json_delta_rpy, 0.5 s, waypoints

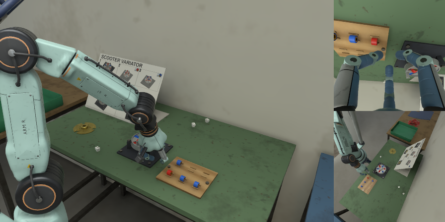R 301 -182 925, 38 0 -93, 40 90 16, 30, tips 0 -23 147, 20 11 147, -20 11 146. Base. Camera -375 -585 1523, 78 43 -47, 49 -87 2

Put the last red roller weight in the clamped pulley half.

{"arm": {"position": {"x": -11.1, "y": -40.2, "z": -22.1}, "rotation": {"roll": 1.9, "pitch": -7.4, "yaw": -6.7}, "thumb": {"thumb_x": 0.0, "thumb_y": 0.0, "thumb_z": 0.3}, "index": {"index_x": 0.1, "index_y": 0.1, "index_z": 0.0}, "middle": {"middle_x": 0.2, "middle_y": 0.6, "middle_z": 0.0}}, "base": {"forward": 0.0, "left": 0.1, "turn_left": 0.0}}
